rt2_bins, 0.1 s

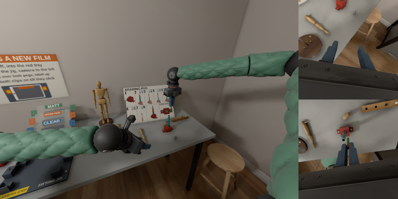R 692 -468 211, 0 0 -100, 0 -100 0, 6. L 504 -182 157, 28 -69 -67, -93 -37 0, 51. Camera 145 -43 556, 82 -39 -41, -42 -91 0

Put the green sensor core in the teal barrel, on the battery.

0 126 132 128 128 128 128 254 128 128 128 128 128 128 136
